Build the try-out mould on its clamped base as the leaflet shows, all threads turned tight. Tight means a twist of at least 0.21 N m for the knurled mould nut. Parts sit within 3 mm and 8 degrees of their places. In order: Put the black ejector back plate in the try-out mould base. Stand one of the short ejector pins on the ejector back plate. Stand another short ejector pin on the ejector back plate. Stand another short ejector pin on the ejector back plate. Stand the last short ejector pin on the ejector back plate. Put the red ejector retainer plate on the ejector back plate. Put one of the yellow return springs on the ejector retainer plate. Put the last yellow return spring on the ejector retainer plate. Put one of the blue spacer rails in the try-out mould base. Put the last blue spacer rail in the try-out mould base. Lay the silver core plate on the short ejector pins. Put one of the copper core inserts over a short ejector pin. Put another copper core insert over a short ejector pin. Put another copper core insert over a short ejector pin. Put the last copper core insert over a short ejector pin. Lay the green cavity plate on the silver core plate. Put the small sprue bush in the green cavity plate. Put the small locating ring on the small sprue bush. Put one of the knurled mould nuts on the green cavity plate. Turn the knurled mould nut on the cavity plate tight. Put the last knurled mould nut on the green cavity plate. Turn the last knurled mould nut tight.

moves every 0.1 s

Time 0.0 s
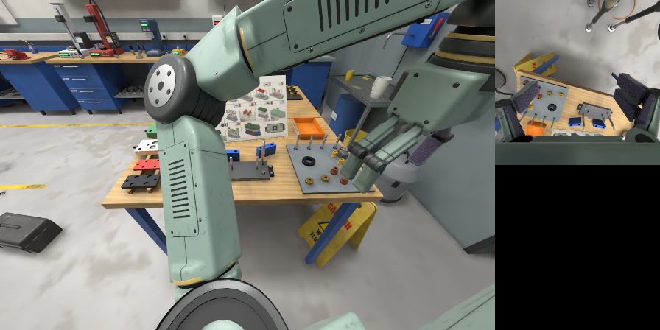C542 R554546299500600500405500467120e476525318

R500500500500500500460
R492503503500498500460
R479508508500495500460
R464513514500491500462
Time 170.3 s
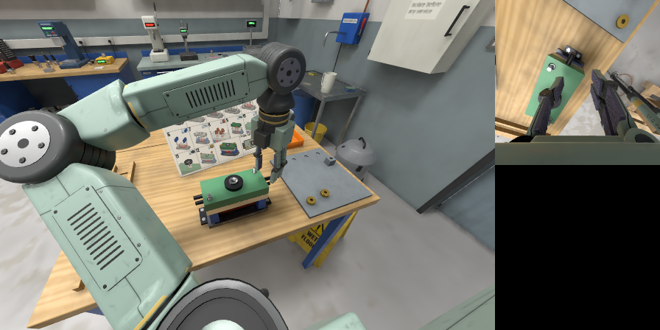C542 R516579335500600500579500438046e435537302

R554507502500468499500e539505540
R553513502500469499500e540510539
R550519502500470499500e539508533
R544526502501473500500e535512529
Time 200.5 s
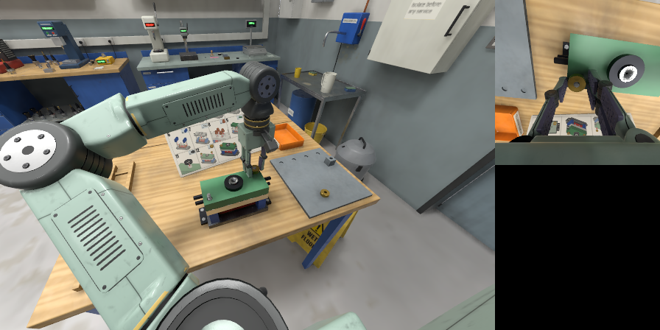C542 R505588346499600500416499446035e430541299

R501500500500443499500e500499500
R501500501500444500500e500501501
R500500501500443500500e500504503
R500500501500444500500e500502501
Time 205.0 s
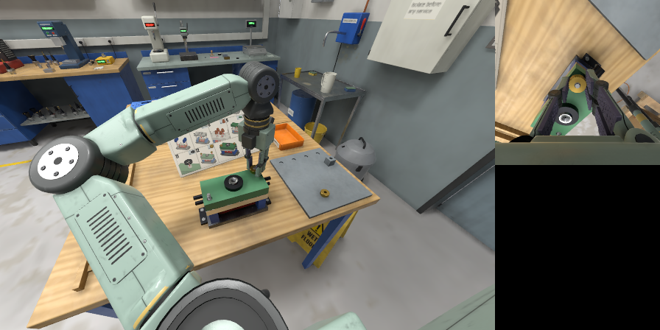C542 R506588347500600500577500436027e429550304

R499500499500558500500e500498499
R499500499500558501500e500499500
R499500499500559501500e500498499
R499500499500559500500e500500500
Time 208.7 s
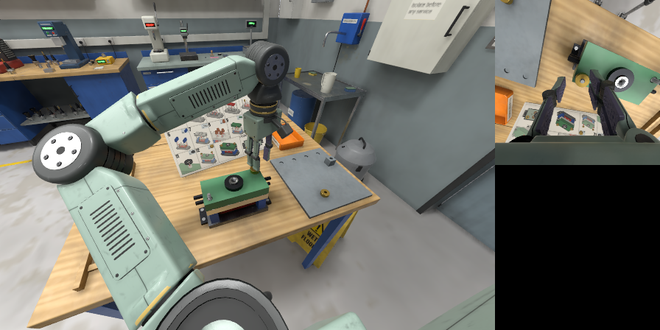C542 R511578346500600500427500432044e433546306

R551496499500471500500
R555511499500468500500e538485523
R555520500500468500500e538500529
R554524500500469499500e539512533
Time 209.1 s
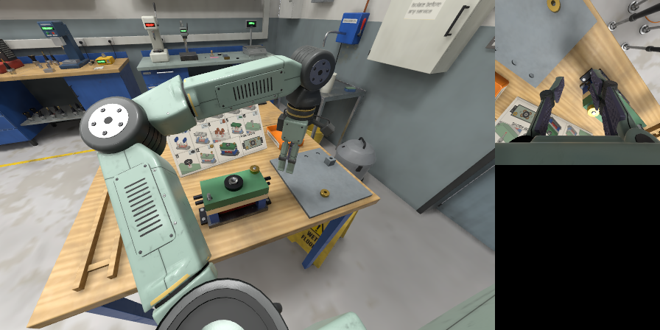C542 R533582346499600500463500407046e448539315

R555526499500469499500e540509529
R553527499501469499500e541511526
R550527499501470499500e540513523
R547529499500472499500e539511519
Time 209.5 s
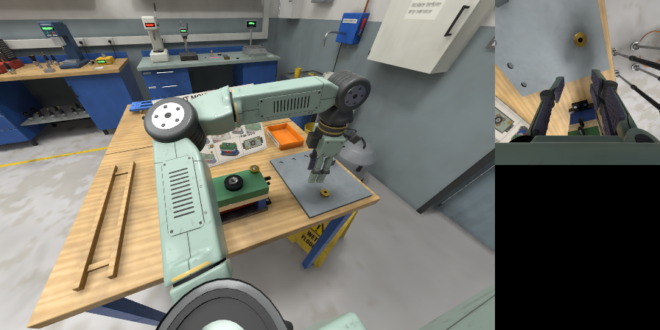C542 R555593345499600500506500400046e465543326

R543529500500475499500e536506514
R535527500501480499500e530513513
R526526500501485499500e522523514
R516524500500490499500e513521510
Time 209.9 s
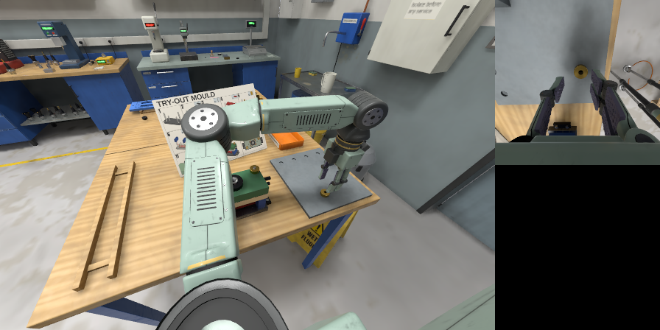C542 R568604345500600500532500405046e478549332

R508515500
hold
hold
hold
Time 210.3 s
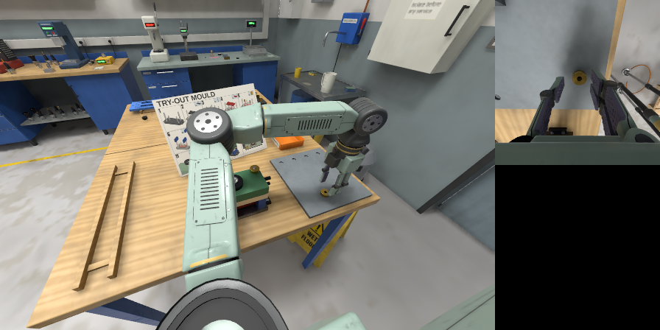C542 R569607345500600500534500406046e480551333

R498507498
R497515496
R497519496
R499517498500500500476
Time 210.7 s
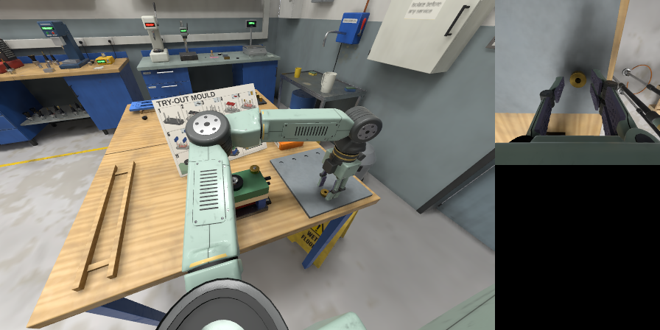C542 R569612344500600500534500406046e479553334

R500512499
R500505500
hold
hold
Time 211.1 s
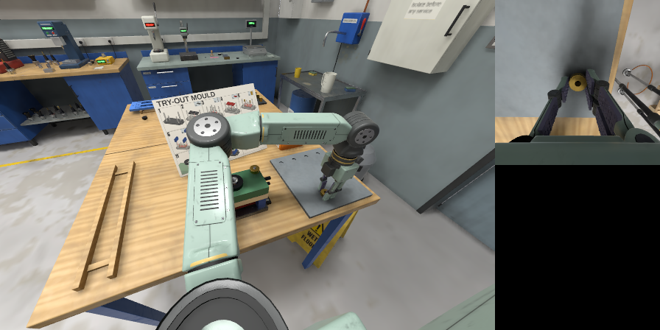C542 R569614344500600500534500406028e478554334

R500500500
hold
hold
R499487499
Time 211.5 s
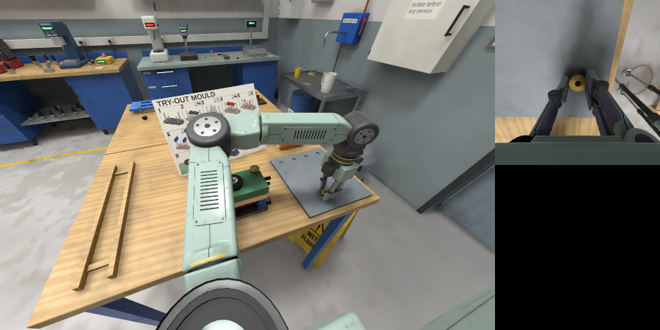C542 R568614344500600500534500406028e478554334

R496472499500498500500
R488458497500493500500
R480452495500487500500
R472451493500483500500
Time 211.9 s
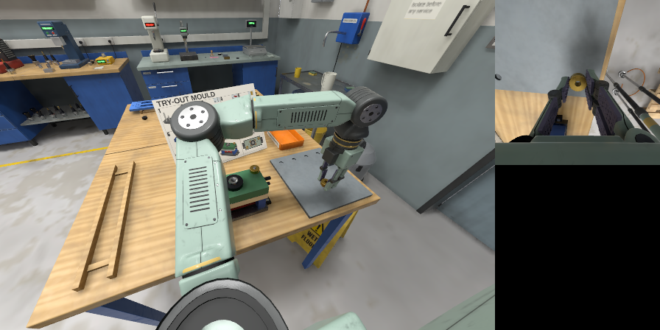C542 R563597342501600501546500411028e474547330

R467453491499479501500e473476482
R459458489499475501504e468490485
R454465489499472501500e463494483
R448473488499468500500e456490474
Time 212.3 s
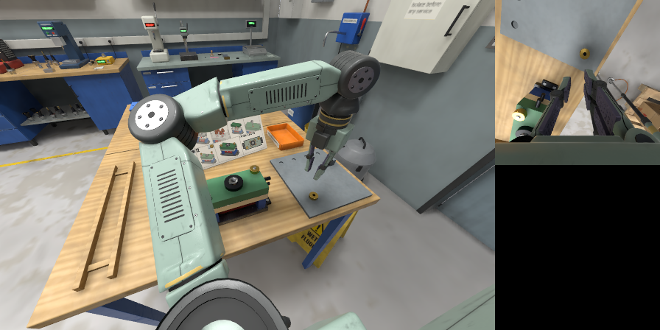C542 R546581338501600501574500433023e461541323

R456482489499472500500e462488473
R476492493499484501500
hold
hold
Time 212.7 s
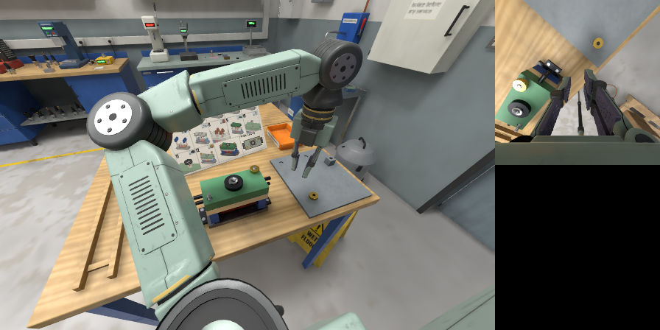C542 R537577336500600500586500449023e451537316

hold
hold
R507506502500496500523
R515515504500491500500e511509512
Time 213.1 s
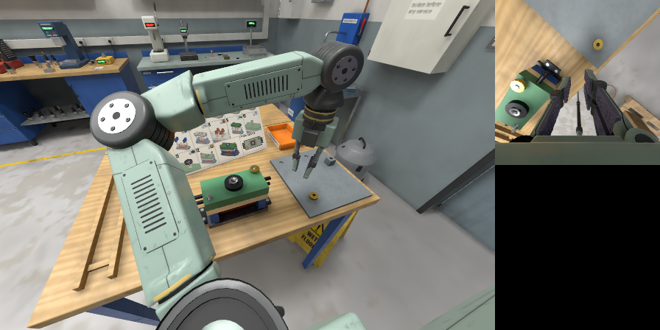C542 R539579336500600500588500452026e452537316

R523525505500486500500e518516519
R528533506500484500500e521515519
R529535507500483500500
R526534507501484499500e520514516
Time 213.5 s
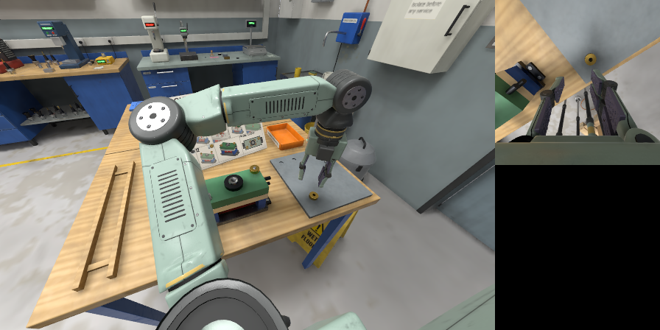C542 R549592339499600500596501473046e460542324

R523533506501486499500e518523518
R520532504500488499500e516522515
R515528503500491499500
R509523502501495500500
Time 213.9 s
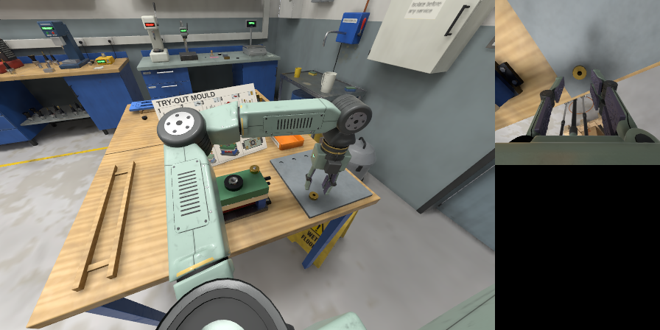C542 R557604340500600500599500488046e467550329

R504514501501498500500
R502505500500499499500
R500500500
hold
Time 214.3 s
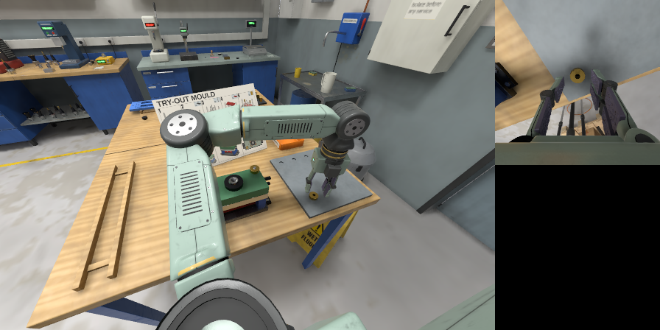C542 R558607341500600500599500490046e468551330

hold
hold
R500507500
R500514500
R500519500
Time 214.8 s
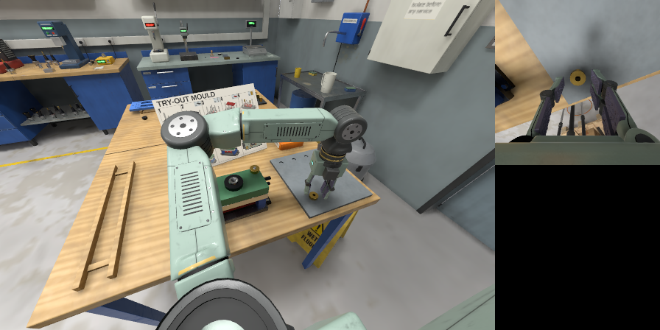C542 R558610341500600500599500490046e467552330

R500517500500500500477
R500511500
R500505500
hold
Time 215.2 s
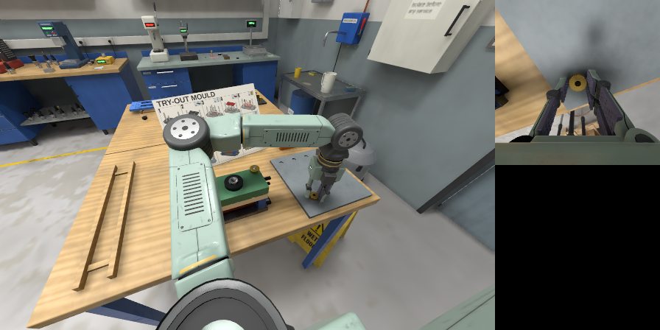C542 R558614341500600500599500490028e467554331

hold
hold
R500488499
R498475499500499500494
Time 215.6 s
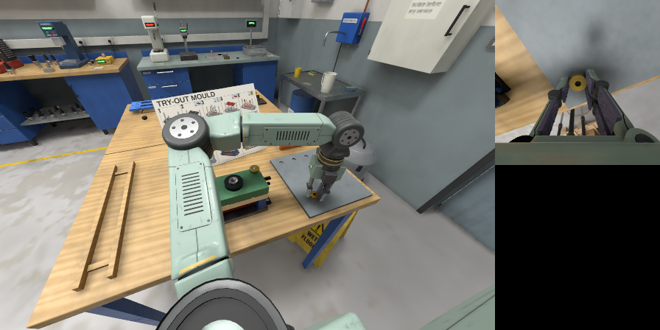C542 R558611340500600500599500490028e467553331

R492462498500495500500
R484456497500491500500
R477452495500486500500e482477484
R473454493500483501500e479478482
